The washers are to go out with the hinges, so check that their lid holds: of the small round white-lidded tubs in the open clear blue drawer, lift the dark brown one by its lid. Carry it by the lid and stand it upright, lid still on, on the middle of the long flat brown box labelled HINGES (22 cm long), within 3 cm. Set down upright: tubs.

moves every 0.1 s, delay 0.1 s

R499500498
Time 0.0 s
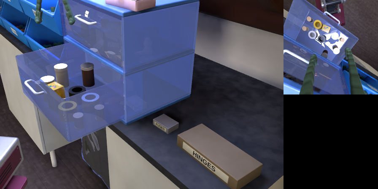C530 R431579493500600499401500511096e401489410

R494502493501497500500
R485505486501493499500
R479507482502489498500
R478509482503485498500
R482509485502483498500
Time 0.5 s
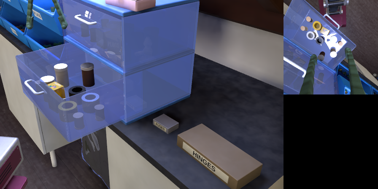C530 R424582487502600502400502499096e399487404

R487508488502482497500
R491507492502482496500
R494506494503482496500
R497506496503482496500
R500505498502482496500
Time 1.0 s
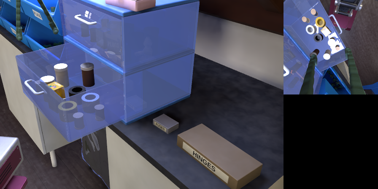C530 R419586483506599508407509465096e396484396

R501505499502483495500
R502505500502483495500
R503504501502482494500
R504505501502482494500
R504505502502483494500
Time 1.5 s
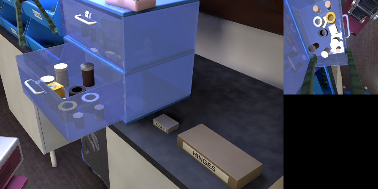C530 R420590484512598514425519437096e395484394

R505504502502483493500
R505504502502483493500
R505505502502483493500
R506505503502483492500
R506504503501484492500
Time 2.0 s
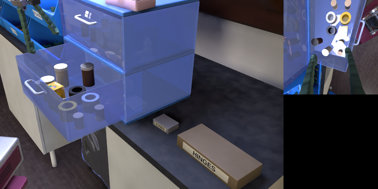C530 R423593486519596523452529417096e395484393

R506504504501484492500
R507505503501484491500
R507505503501484491500
R506505503501484490500
R507506503501484490500
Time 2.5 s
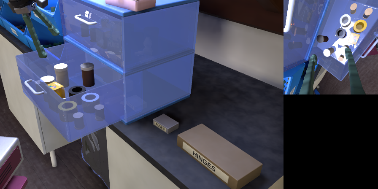C530 R426596489526592531485535408096e395484393

R506506504501484490500
R507505504501485489500
R506506503500485489500
R506506503500486489500
R507506503500486488500
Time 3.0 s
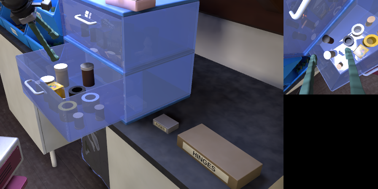C530 R430600491533586540520535408096e395484396

R506506503500486487500
R505507502500486487500
R506508502500487488500
R506508502499488487500
R506509502499488486500
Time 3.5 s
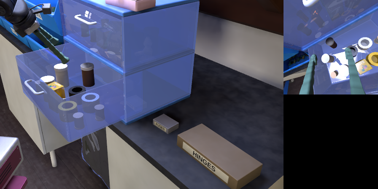C530 R434604494540578548550526417096e392485401

R506509503500488486500
R507509503500488486500
R507510503499488486500
R507512504499489486500
R508513505500491487500
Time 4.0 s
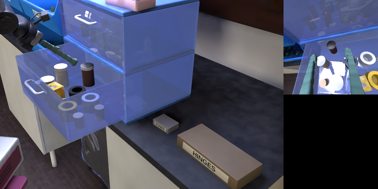C530 R437610496548567557572508431096e394488410

R509513506501494491500
R512512508501497495500
R511509507
R505504503
hold
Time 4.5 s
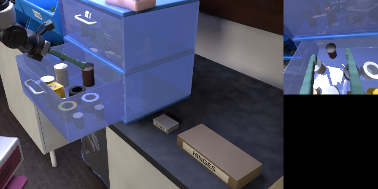C530 R442616501550561561577499437096e398494422

R500499498
hold
R502501501
R505504504501500500500
R509508508
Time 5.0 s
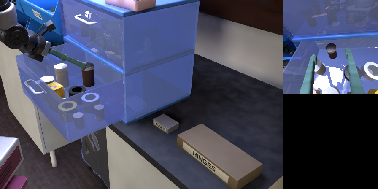C530 R443617502550561561577500437096e399495425

R513512511
R514513513501499500500
R514513513
R512513512
R510512510
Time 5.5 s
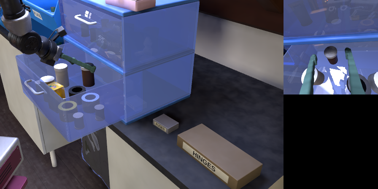C530 R450625510550560562578500437096e406502434

R508509508
R506505505
R504503502
hold
hold
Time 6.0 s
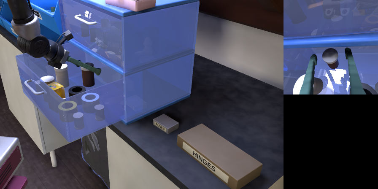C530 R453628513550560562578500437096e408505437

hold
R500499498500500499460
R500499499500500499460
R500500499500500500460
R501500498500500500460
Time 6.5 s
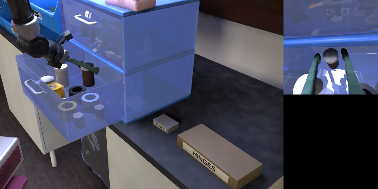C530 R452628513550560562578500437056e408506438

R501499498500500500460
R500499498500500500490
R500499498501500500490
R500499498501500500490
R501499498500500500500
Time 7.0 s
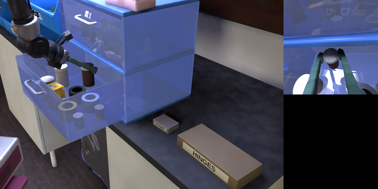C530 R452628513550560563578500437050e408506437

hold
hold
hold
hold
hold
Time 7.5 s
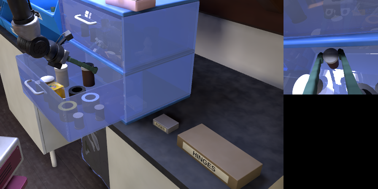C530 R453628513550560563578500437050e408506437

hold
R500499497
R500498496
hold
hold
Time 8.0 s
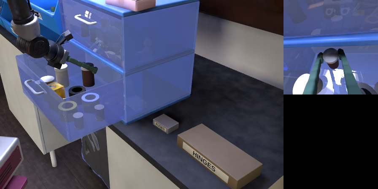C530 R453628512550560563578500438050e408505437

hold
R499496498
R498492497
R495489494
R493488491499499500500
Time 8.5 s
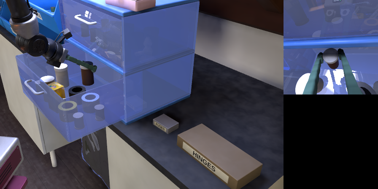C530 R452626512550560563578500438050e407504436

R494489491
R496492492500500500500
R498496494
R499498497
hold
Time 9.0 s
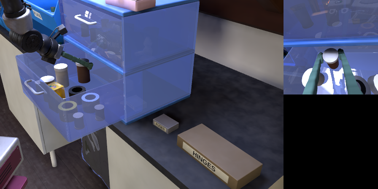C530 R449622509549560563579500438050e405500431

hold
R496494493
R491488487
R487483482500501500500
R486481479
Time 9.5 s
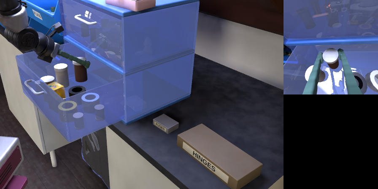C530 R446618506549560563579500438050e403498428

R486478479
R487475479500500500500
R489470479
R492465480
R496459480
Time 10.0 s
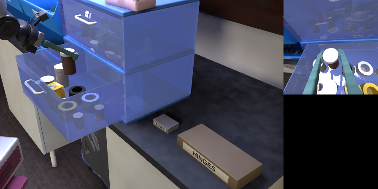C530 R439603494550560563578500438050e395487405

R500456480
R504454479500502500500
R508453479500503500500
R513455475500503500500
R517459470500504499500
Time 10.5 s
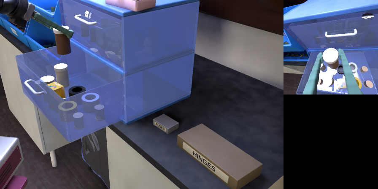C530 R441581484551560561577501436050e392482378

R521465464500505499500
R524471461500505500500
R528477459500505500500
R532482458499506499500
R535489459499506499500
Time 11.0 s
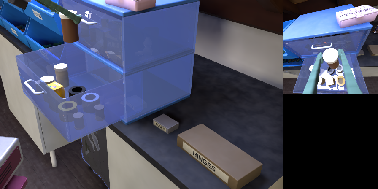C530 R454565465556560557571501429050e389485351

R537494461499506500500
R539499462499506500500
R540503462500506499500e503494519
R539506462500507499500
R538507463500507499500
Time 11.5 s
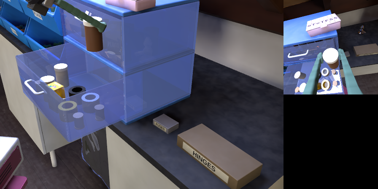C530 R474565445562560551563501423050e388488341

R539510465499507500500
R540513467499507500500
R537512472499506500500
R533511476500505500500
R530511480500505500500
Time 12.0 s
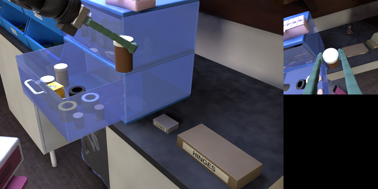C530 R495573428567561543554500416050e392486346

R529512485500504500500
R528514487500504500500
R529515488500504500500
R533518489500505500500
R537521490500505500500
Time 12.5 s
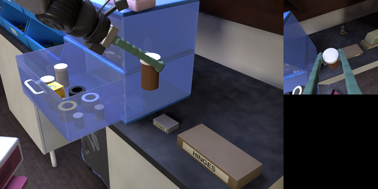C530 R514582420570560538547501412050e417492340

R540524491500505500500
R541526490499505500500e558522510
R542528490499504500500e557526510
R542528490500504500500e554529509
R542529489500504500500e552531508
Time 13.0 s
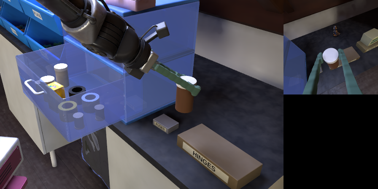C530 R535595415573561532540500409050e437502337

R540530488500503499500e549533508
R535531490500502499500e544534507
R529531492
R520529495
R513527497e529532504
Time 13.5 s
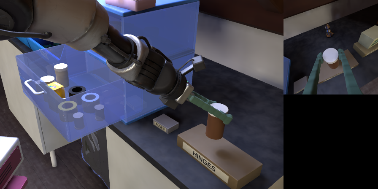C530 R554612409574560529537500407050e457519333

R507521499e524527504
R502516500
R500508499
hold
hold
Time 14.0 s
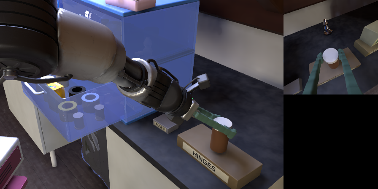C530 R557621409574560529537500407050e464531329

hold
R500500500
R499502500
R499503501
R500503501501500500500
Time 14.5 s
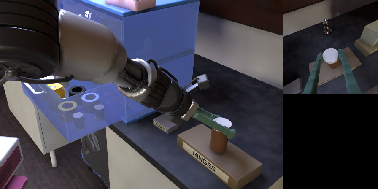C530 R557621410574560529537500407050e464531329

R500502500
R500502499
R499503499
R499503499
R499499499
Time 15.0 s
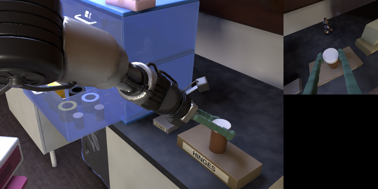C530 R557623410575560530537500407050e465533328

hold
hold
hold
hold
hold
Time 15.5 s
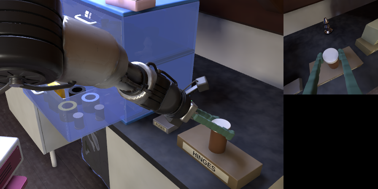C530 R557623410574560530537501407050e465533328

R500500498500500500530
hold
hold
hold
R500499499500500500516
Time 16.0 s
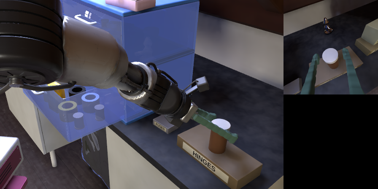C530 R557623410574560530537500407080e465533328

R498497498
R494494496
R487487493
R481480490
R475474488
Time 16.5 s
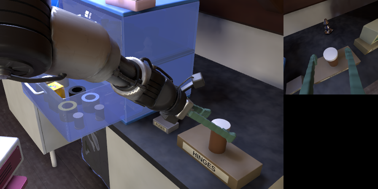C530 R553619409574560529537500407096e462530327

R472469487
R473468488
R476470489
R483477491
R489485493
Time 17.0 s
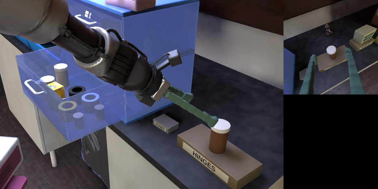C530 R539603403575560529536500407096e445514325

R494492496
R498496498
hold
hold
hold
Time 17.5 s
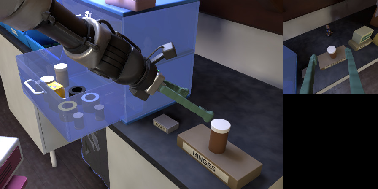C530 R536600402574560529537500407096e439509325

hold
hold
hold
hold
hold
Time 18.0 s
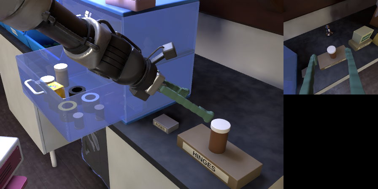C530 R536600402574560529537500407096e439509325

done
